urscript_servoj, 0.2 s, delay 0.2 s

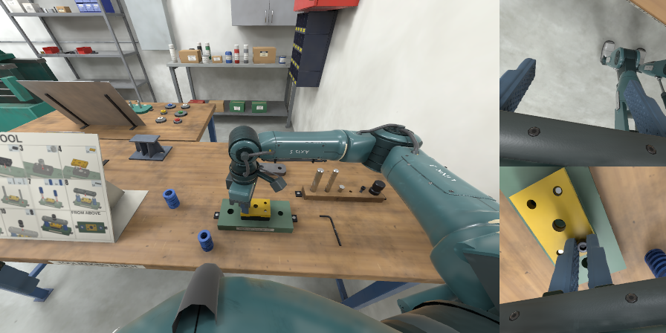R joints 81 29 -85 111 -97 93 18, 388 -69 76, -1 0 -100, -89 45 1, 11. L joints 102 101 -94 134 -86 97 -146, 272 389 135, 0 0 -100, 0 -100 0, 97. Torso joints 419. Base. Head -13 41. Camera 111 -19 474, 73 -16 -66, -22 -98 0
servoj([1.4074, 0.5061, -1.4871, 1.9411, -1.6925, 1.6304, 0.3209]) # right
rq_move(231) # right
servoj([1.7837, 1.7544, -1.6471, 2.3399, -1.5090, 1.6960, -2.5517]) # left
rq_move(30) # left
set_torso([0.419])
set_base([0.000, 0.000, 0.0000])
set_head([-0.2192, 0.7211])

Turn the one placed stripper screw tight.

servoj([1.3714, 0.5036, -1.4481, 1.9384, -1.7183, 1.6515, 1.2221]) # right
rq_move(255) # right
servoj([1.7819, 1.7535, -1.6492, 2.3385, -1.5109, 1.6936, -2.5524]) # left
set_base([0.000, 0.000, 0.0001])
set_head([-0.2181, 0.7212])
